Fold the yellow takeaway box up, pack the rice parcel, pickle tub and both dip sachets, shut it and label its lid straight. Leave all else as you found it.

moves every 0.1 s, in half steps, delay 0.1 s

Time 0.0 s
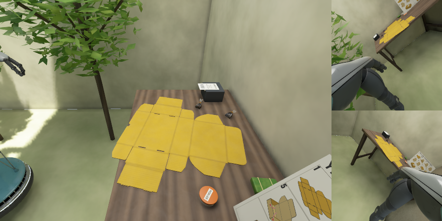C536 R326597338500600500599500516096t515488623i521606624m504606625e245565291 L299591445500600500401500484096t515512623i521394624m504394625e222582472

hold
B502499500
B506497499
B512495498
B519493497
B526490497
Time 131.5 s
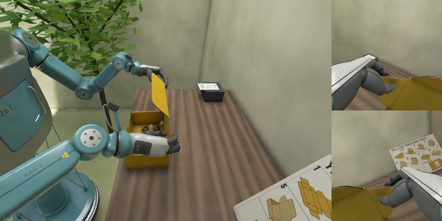C536 R503589338543550576587500451015t516530625i521559626m504561626e412565260 L496589417554550432422500438013t515467625i521441626m504438625e393610443

Rt500505500i500493500m500494500 Lt500494500i500506500m500505500
Rt499505500m500499500 Lt500499499i500503499m500506500
Rm500500499 Li500502499m500506500
Rt500505498i500495498m500498498 Li500502499m500506500
Rt501509496i499492496m500496498 Lt501489498i500506498m500500499
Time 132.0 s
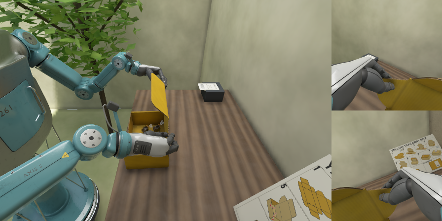C536 R503589338543550576587500451005t515534625i521553627m504556625e412565260 L496589417554550432422500438005t515466625i521448626m504446626e393610443

Rt502513495i499491496m500495498 Lt501484496i500508497m500500498
R498500501500502500500i499494497 L497500499500498500500t501480495i499509497m500501498
R488502498500506500500 L487500499500492500500e490504506
R476502499498512501500 L476502499500488500500e481508512
R466504501498516501500 L468504496502484499500e477514501
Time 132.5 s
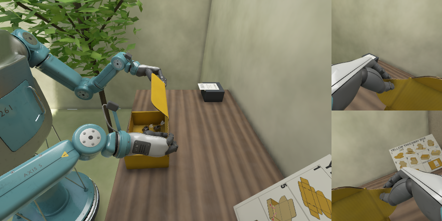C536 R501590338545550574586500449001t515536624i521550624m504555625e411566260 L494590417556550434424500436001t515464626i521450625m504446625e391611445

R465506504500516500500 L466506490502484499500e477520486
R466506507500516500500 L468506485500484500500m500504497e480516487
R467506514501516502500t502510497i500496499m500494498 L470506480500484500500e483510496
R467504520503514501500 L472504475500484500500t502485495m500507497e489506500
R469506525500514500500i500495498m500492496 L475504471500486500500e496504500
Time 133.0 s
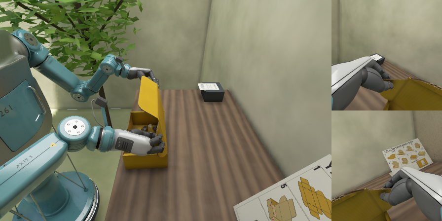C536 R492590339556550566577500436000t514538623i521551625m504557626e411569261 L486591414565550443434500425000t514461625i521450626m504444625e385615443

R474506532500514500500 L480504467500486500500e501500497
R476506536501512502500t502507498i499492497m501493497 L484504466500486500500e507498495
R480504536501510502500 L488504464498488501500i499510496m501502498e508496488
R485504536500510500500m501497499 L490504465498490501500e510498483
R488504535500508500500m500499500 L494504464501492502500e512496482
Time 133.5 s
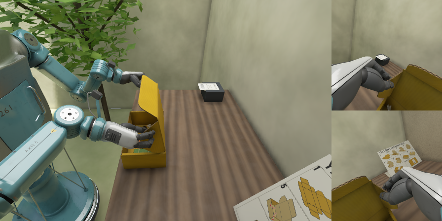C536 R487591344563550559568500427000t516538624i522553626m504552624e414572267 L482591409572550452445500417000t516461625i521447627m504448624e386614443

R488506535501506502500 L496504465501494502500e514496486
R481512527 L487512473t498489496i499516495e503498503
R470522521t498508497 L475522480e484506515
R463530515e487530499 L467530483
R462536513e480544498 L465536482
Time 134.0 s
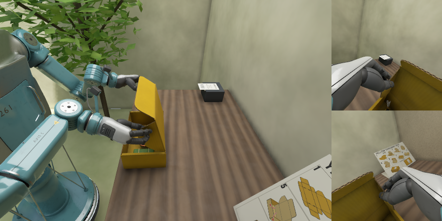C536 R482593347568550553562499421003t518538624i522558627m504554625e415577272 L477593405576550458452501413002t517460625i521442628m505445624e384615442

R461544511e477542496 L464542485499508503500
R463550511e474540495 L466548486
R469552508499492503500e470542495 L471550488
R473552509 L477550490499508503500m500502500
R481548506502490504500 L483548494500510504500
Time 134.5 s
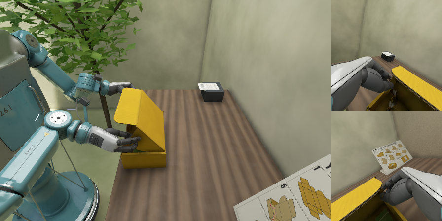C536 R473603346568549554563499422004t515536624i522558627m504553625e408588270 L468603404576549457450501413003t514462625i522442628m505447624e372619446

R487544501502490504500e475520486 L488542498500510504500
R493534499499490503500e475518486 L494532500
R497526499499490503500t502508498i498489496m500499499e480514489 L496524502499508503500t503485495i498517494
Rt501503499i499497499m500501500 L499516498
R500510500t500501499i500501500
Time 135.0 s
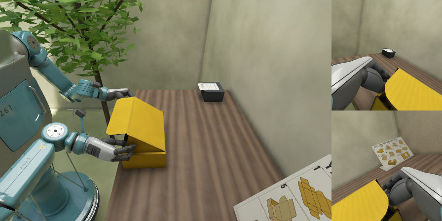C536 R470610345565549558566499425005t515534624i522556627m504552624e403591267 L465610405574549454447500415004t513464625i522444627m505447624e367620449

Rt499500500i501503501m500503501 L501506497
Rt499500499i501503500m500503500
Rt499499500i500503500m500503501
Rt499495500i500506499m500508501
Rt499489500i500511498m500512501
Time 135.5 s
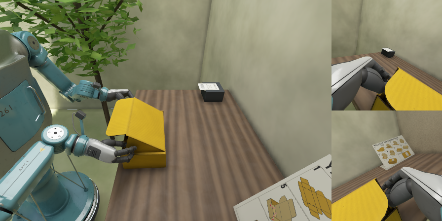C536 R469611345564550559568500426011t515532624i522560627m504556625e403591267 L465611405574549453446500416004t514464625i521444627m505448624e367620450

Ri499510498m500510500
Rt500496500i499504499
Rt501502500
Rm500501500 Lt504483495
Ri500498500
R495496493
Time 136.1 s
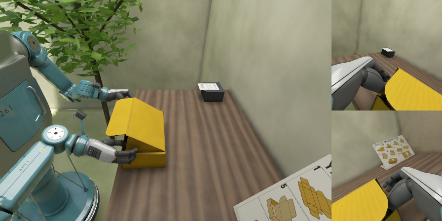C536 R470611345564550559568500426027t515525624i521568626m504567625e403591267 L465611405574549453446500416004t514464625i521444627m505448624e367620450

R488490486
R474486485
R464482486
R459478489
R462476487498498501500t500497500i500503500m500503500
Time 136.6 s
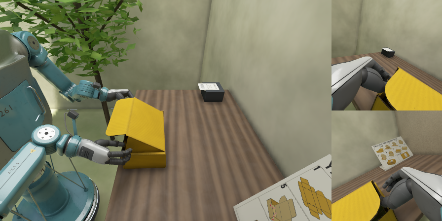C536 R463608342564550559568500426026t515526624i521567625m504567625e400590262 L465611405573549453446500416003t515464626i521444627m505448624e367620450

R488464475488480507500t500492500i500509500m500509500e491446452
R517450463478460515500t500486500i500514500m500514500e490402427
R532436468474450517500t500483500i500517500m500517500e492390432
R536430483474448517500t500485500i500515500m500515500
R538424502474450517500m500509500 L501504497501504502500
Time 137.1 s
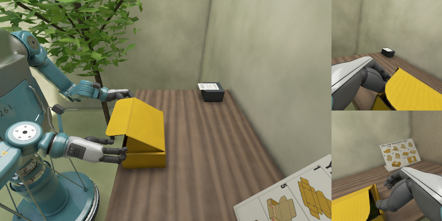C536 R464596335540565564586498449057t515511624i521583626m504583625e398570249 L465611405573549453446500416003t515464626i521444627m505448624e367620450

R535424522475450519500
R531434556475452519500
R523450583476454516500
R509474602481462512500e576468581
R496496607486472508500e564478584
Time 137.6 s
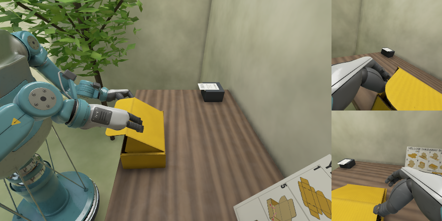C536 R470580346505581558599504486070t515504624i521590626m504589625e411557257 L465611405573549453446500416003t515464626i521444627m505448624e367620450

R487514607490480506500e554492586
R483524606493486505500e545502585
R482528604493488505500e539506586
R483524597494488502500e531502582
R488516561496492502500e517502553
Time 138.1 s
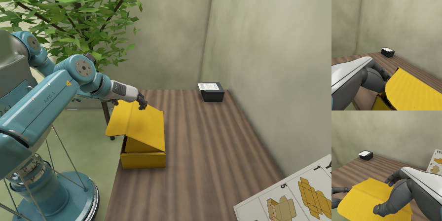C536 R466584377488586549599511506070t515504624i521590626m504589625e427555284 L465611405573549453446500416003t515464626i521444627m505448624e367620450

R496506521
hold
hold
hold
hold
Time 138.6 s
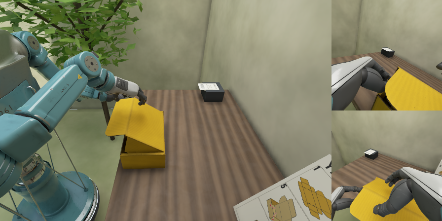C536 R465586382486587548599511508070t515504624i521590626m504589625e427555287 L465611405573549453445500416003t515464626i521444627m505448624e367620450

R485522500498504494500
R473542502497506488500
R477546503497504488500
R490540502497502493500 Lt501488497i499513496
R498524501 Lt500496499i500504499
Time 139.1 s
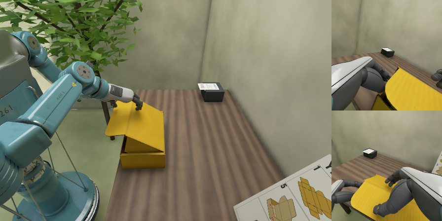C536 R461594382494589546600504505070t515504624i521590626m504589625e427560286 L465611405573549453445500416003t515464626i521444627m505448624e367620450

Lt500501500i500499500m500499500
R500502500 Lt500501500m500498500
Lt500501499i500496500m500497500
Lt500501499i500497500m500497500
Lt500504499i499491500m500494500
Lt500509499i500488497m500488501
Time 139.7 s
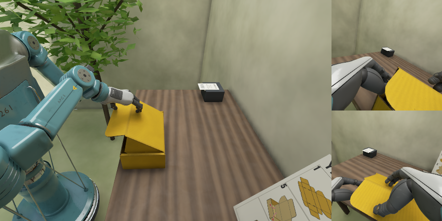C536 R461595382494589546600504505070t515504624i521590626m504590625e426561287 L465611405572550452445500417008t515467625i521443627m505445624e367620450

Li500484495m500488501
Lt500505499i500492497m500493501
Lt500501500i500498501m500497501
Lt500499500i500503502
L499500503
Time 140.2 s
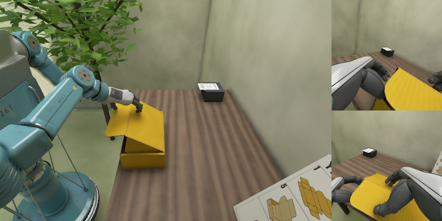C536 R461595382494589546600504505070t515504624i521590626m504590625e426561287 L465611405572550452445500417028t515475624i521431625m505433625e367620450

L495496509
L486490512
L472484511
Rm501500500 L462480507e482498514
L457478507e480498515
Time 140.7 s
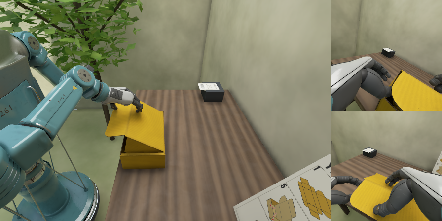C536 R461595382494589546600504505071t515504624i521590626m504590625e426561287 L459608407572550452445500417027t515474624i521432625m505432626e364619453

L463480511e482496514
L504496531e496488528
L550510549500502500500
Rm499499500 L578524533500508500500
R500502500499500498500 L583534503500514500500
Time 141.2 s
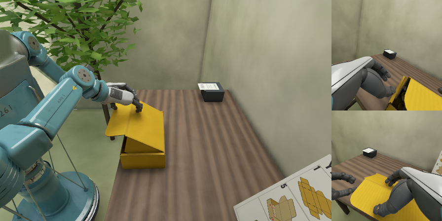C536 R461595382494589546600504505071t515504624i521590626m505590625e426560287 L462607414572550451444500417027t515474624i521432625m505432626e363617459

R497506499497500486500 L568540487500514500500
R498512501491502473500 L544542486500510500500e521496498
R497514503490502465500 L520540492
R499516503489502463500 L506534498
R505520502490502465500e502512514 L499526498
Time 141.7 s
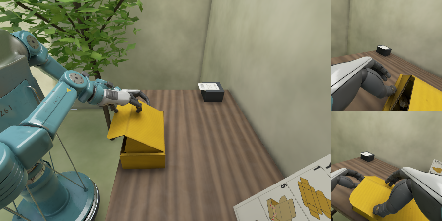C536 R461598382516590540598481504070t516504624i521590626m504589625e426563288 L474617412567549445437500423026t521474624i521432625m505432626e369615459

R512526504490502470500t499500500e502512516 Lt493500500
R527526502e500512511 L504516498t490501500
R539524501500500500500t499501500e499508503 Lt489501500
R548520500503500514500t499503500e499500498 Lt487501500
R548520500507498523500e501496497 Lt486502500
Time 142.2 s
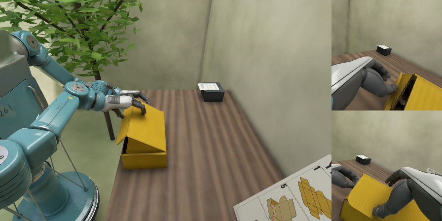C536 R468604382524590536596472504074t515500624i521590626m504589625e427565291 L475617412567549444437500423025t522472624i521432625m505432626e369615459

R546516501509498529500t499506501 Lt484503500
R543514500510498530500t499507501 Lt483503500
R530510499506500521500t500508501i500499500 Lt482504500
R513508499503500507500t501512501i499496500m500496500 Lt481504499
R494516500496502491500t501510501 Lt480504499
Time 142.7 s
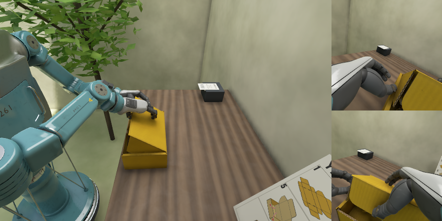C536 R476606383507590542599490505075t515500624i521589626m505592625e427564291 L475617412568548444437500423025t520472624i521432625m505432626e369616459

R483528500494502479500 Lt480504499
R474532500492502475500t500508500i500499500 Lt479504499
R472528501493502477500 Lt478505498
R481518501495502487500t500506500m499493500 Lt478505498
R490510502t499504500i500496500m499492500 Lt477505498
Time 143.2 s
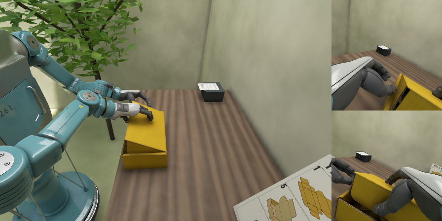C536 R471611382526589537595470504072t516505625i521589625m505596625e426570291 L475616412568548444437500423025t519472624i521432625m505432626e369616459

Lt477505498
Lt477505497
Lt476505497
hold
R496506500500500506500 Lt475506497
R488506498504498516500e500490489
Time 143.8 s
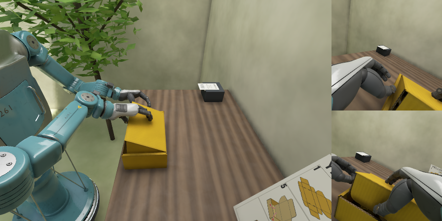C536 R471611382526589536595470504073t516505624i521589625m505596625e426570291 L475616412568548444437500423025t517472624i521432625m505432626e369616459

R481508497508494529500 Lt475506497
R478516498510496535500t500505500i500497500 Lt475506497
R482524499510498535500
R487528499510498535500t500503500 Lt476507497
R493526499508500531500t500495500i500504500m499497500
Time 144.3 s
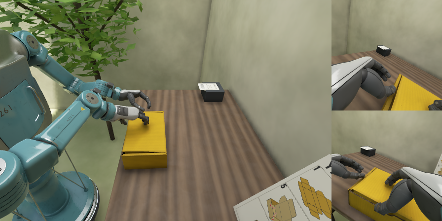C536 R466615382501590544600496506064t515509624i521586625m505590625e425569287 L475616412568547444437500422026t516473624i521432625m505432626e370616458

R497520499506500519500
R501502502498500494500m498498501 L503502501500500500500t477508498
hold
Lt483508499
Rm499499501 Lt486506498
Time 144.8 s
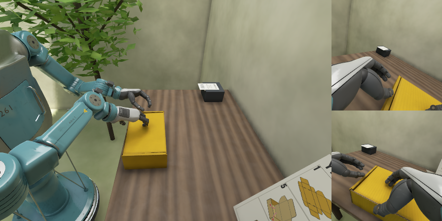C536 R466615382500589545600497506070t515504624i521589625m504589625e425569287 L476614412569546444437499422028t507475624i521432625m505432626e370616458

Lt487506499
R500504500500500504500 L495520498t489506499
R497514499503500512500m499499501 L490534497507502506500t490505499
R496516500502500516500 L488540496508502510500t491506499
R494506500 L490526497t491507499
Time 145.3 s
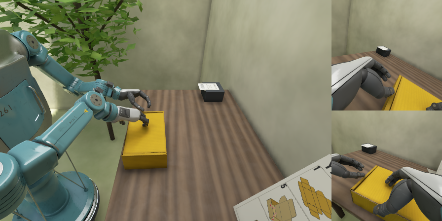C536 R466614382497588546600500506071t515504624i521589625m504590625e425569287 L475615412568548444437500423026t513473624i521432625m505432626e369616459

R496492502499500509500 L496506502
R496478502 L497490503t487510500
R498470501m499497500 L497482503e511490511
Rm500500499 L496488502t493505500
Rm501501499 Lt498502500
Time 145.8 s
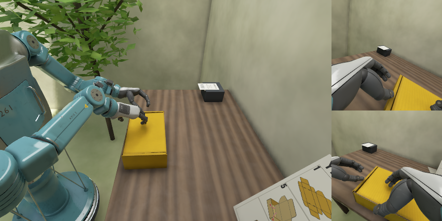C536 R465610382493588546600505505070t515504624i521589625m503588626e425566287 L474613413566551445436500423033t504480624i521432625m505432626e371614460

Lt508495501
R500500500 Lt510493500
R501492493499496498500t500504500i500496500m500496500 L500494506504502500500t509494500
R503474471494488496500t500509500i500491500m500490500e497470471 L499474524516502496500
R508462451491476493500t500512500i500488500m500488500 L502460538527504491500
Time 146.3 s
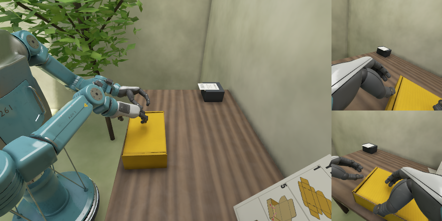C536 R465607379492589544599504509063t515507625i521586625m504586625e425564284 L474611415566553447436504423027t514475625i521432625m505432626e371613463

R521470446485464491500t500511500i500488500m500488500 L511468539539506489500t501499500
R534486450482456488500t500510500i500488500m500488500 L524484533546508486500
R541494451481454486500t500510500i500489500m500490500 L529494529550510484500
R541494451481454484500t500509500i500495500m500495500 L529494529552510483500e513476527
R539494452481454484500t500500499 L527494530552508483500e512476525
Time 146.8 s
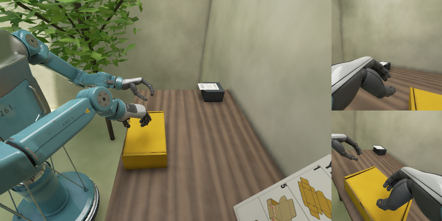C536 R473603365489596526589497546031t515523625i521569625m504569625e423555276 L480606425571562466434543439027t515474625i521432625m505432626e374606471

R539496452481454484500t500504499i500495499m500497499 L529494529550508484500e511478521
R538496450480452487500t500502500i500498500m500499500 L528496527550508484500e509480518
R536496451480452487500t500503500 L528496527552510483500
R537496453481452484500t500506499i500497499m500498499 L529496529552510483500
R531498459481458486500t500501500i500501500m500499500 L527496530550508484500
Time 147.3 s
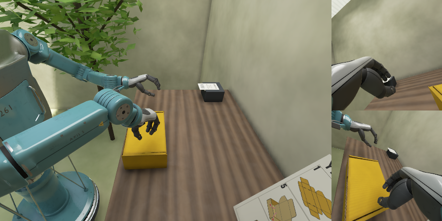C536 R484602351496600505561499579025t515526624i521566625m504567625e423553276 L488605433579561490439574472027t515474625i521432625m505432626e377601476

R518498475490476491500m500500501 L527496530550508484500
R506500493497492497500m500501501 L524498527544508486500
L514500514525504492500
hold
L500500500500500500500
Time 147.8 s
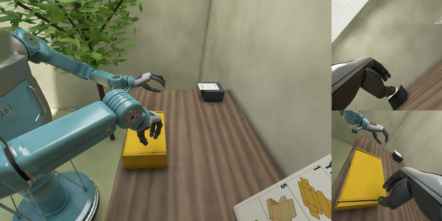C536 R486601348499600500552500585025t515527624i521567625m504567626e424554277 L493604439584554504446584499027t515474625i521432625m505432626e378599477

hold
L500500500 B502500500
B510500500
B524500500
B538500500
B549500500
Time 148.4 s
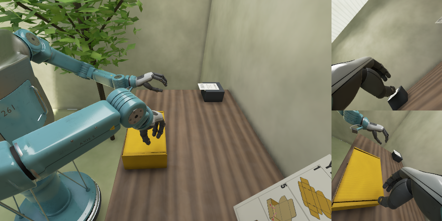C536 R490601348499600500552500585025t515527624i521567625m504567626e429554277 L497603439584554503446584499027t515474625i521432625m505432626e383599477

B556500500
B558500500
B556500500
B550500499
B540500499
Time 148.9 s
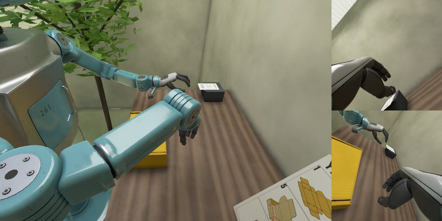C536 R524602349499600500552500585025t515527624i521567625m504567626e464554279 L531604440584554503446584499027t515474625i521432625m505432626e418599478

B527500500
B513500501
hold
hold
hold
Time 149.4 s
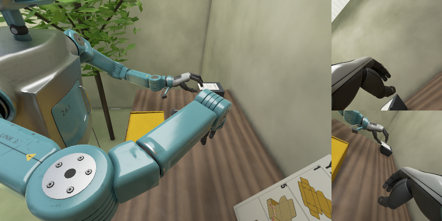C536 R534601349499600500552500585025t515527624i521567625m504567626e471554279 L541604441584554503446584499027t515474625i521432625m505432626e425599479

hold
hold
hold
L496516543
L492534585
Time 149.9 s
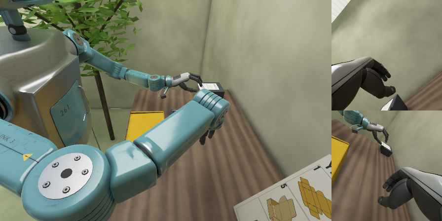C536 R534601349499600500552500585025t515527624i521567625m504567626e471554279 L540604441584554503446584499027t515474625i521432625m505432626e424599480

L491542605499500498500e457498522
L490540603e461504511
L491540601499500498500e466510501
L491540594e476510499
L494528559498500501500e488506498
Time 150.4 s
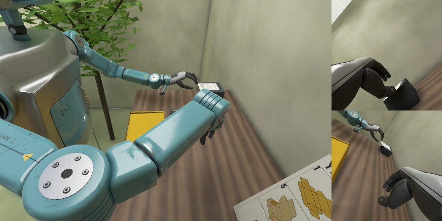C536 R534601349499600500552500585025t515527624i521567625m504567626e471554279 L538615469585553503447585499027t515474625i521432625m505432626e414600482

L498510522
hold
hold
hold
hold
L499498498
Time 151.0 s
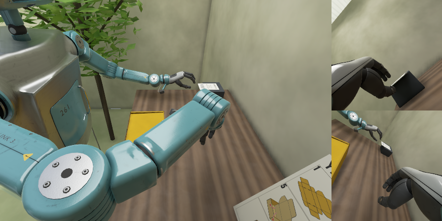C536 R534601349499600500552500585025t515527624i521567625m504567626e471554279 L538617474585553503447585498027t515474625i521432625m505432626e414600483

hold
L499500498
hold
hold
hold
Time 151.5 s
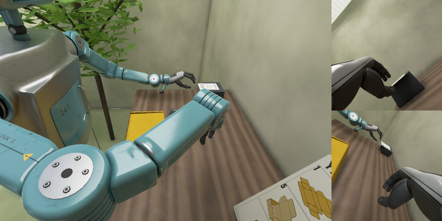C536 R534601349499600500552500585025t515527624i521567625m504567626e471554279 L537617473585553503447585498027t515474625i521432625m505432626e414600482

L523512497
L543520495
L546516496
L539506499
L533500502
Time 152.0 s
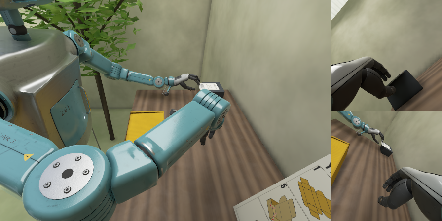C536 R534602349499600500552500585025t515527624i521567625m504567626e471554279 L545620473585553503447585498027t515474625i521432625m505432626e421601479

L529500501
L518500501
hold
hold
Lt500497500i500503500m500503500
Lt500495500i500505500m500506500
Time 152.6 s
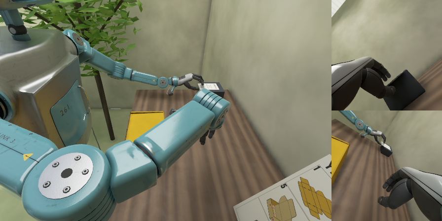C536 R534601349499600500552500585025t515527624i521567625m504567626e471554279 L550620473585553503447585498027t515474625i521432625m505432626e427599478

Lt500495500i500505500
Lt500495500i500506500m500506500
Lt500495500i500506500m500506500
Lt500495500i500506500m500506500
Lt500495500i500506500m500506500
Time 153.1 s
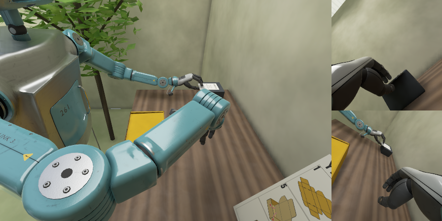C536 R534601349499600500552500585025t515527624i521567625m504567626e471554279 L550620473585553503447585498011t515466625i521441626m505441626e427599478

Lt500495500i500506500m500506500
Lt500495500i500506500m500506500
Lt500495499m500501499
Lt500496498m500503498
Lt501492497i500505497m500504497
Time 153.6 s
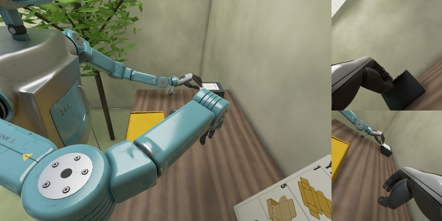C536 R534601349499600500552500585025t515527624i521567625m504567626e471554279 L550620473585553503447585498002t515463625i521446627m504446626e427599478

L502500499t501490497i500507497m500505498
L500490500
L497476499t501491497
L496466500t501493498
L493456499
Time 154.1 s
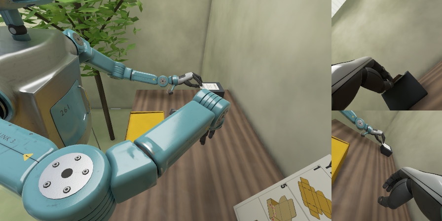C536 R534602349499600500552500585025t515527624i521567625m504567626e471554279 L550616473585553503447585498000t515460624i522448626m504447626e426600478

L493446499
L493440499
L487434501
L480432498
L471440477
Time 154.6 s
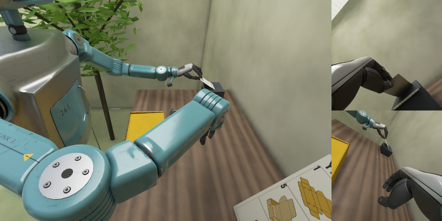C536 R534601349499600500552500585025t515527624i521567625m504567626e471554279 L547601473585553503447585498000t515460624i522448625m504448625e423591487

L465454456
L459474437500502500500
L458490424e490494508
L458500418499502498500e496504500
L461498419499502498500
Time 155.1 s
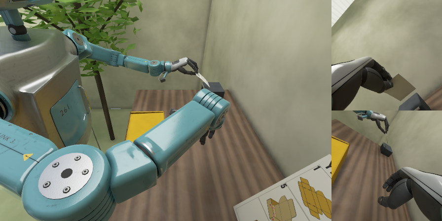C536 R534602349499600500552500585025t515527624i521567625m504567626e471554279 L537593458585553502447585499000t515460624i522448625m504448625e420586492

L461498419
L460498417500504500500
L460498417
L459498420499502498500
L459500420e512532471
